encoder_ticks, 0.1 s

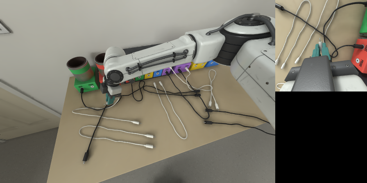R joints 26 90 -103 112 94 -59 -26, 776 256 82, -11 33 -94, 95 32 0, 11. Torso joints 429. Base. Head -14 54. Camera 513 177 490, 56 -15 -81, -25 -97 0
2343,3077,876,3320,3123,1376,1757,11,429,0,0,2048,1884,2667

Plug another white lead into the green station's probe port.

2336,3076,856,3349,3011,1412,2036,1,430,0,0,2048,1882,2667
